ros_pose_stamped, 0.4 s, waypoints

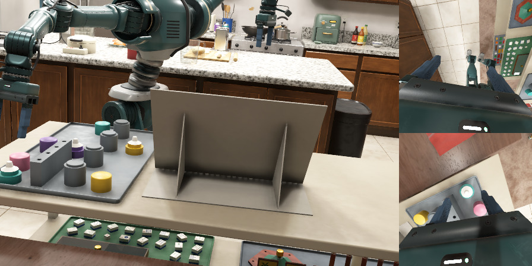R 155 -848 137, 3 -25 -97, -99 -14 1, 70. L 372 282 310, 0 0 -100, 0 -100 0, 110. Base. Camera 1040 -1583 494, -43 85 -29, 88 47 8
right_pose: {position: {x: 0.1554, y: -0.8479, z: 0.1373}, orientation: {x: 0.751, y: -0.648, z: 0.094, w: 0.085}}
right_gripper: {position: 0.0705}
left_pose: {position: {x: 0.3717, y: 0.2822, z: 0.3102}, orientation: {x: 1.000, y: 0.000, z: 0.001, w: 0.001}}
left_gripper: {position: 0.1100}
base: {forward: 0.0000, left: 0.0000, turn_left: 0.000}

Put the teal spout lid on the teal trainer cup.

right_pose: {position: {x: 0.1566, y: -0.8477, z: 0.0723}, orientation: {x: 0.751, y: -0.647, z: 0.096, w: 0.088}}
left_pose: {position: {x: 0.3719, y: 0.2823, z: 0.3101}, orientation: {x: 1.000, y: 0.000, z: 0.000, w: 0.000}}
base: {forward: 0.0001, left: -0.0001, turn_left: 0.000}
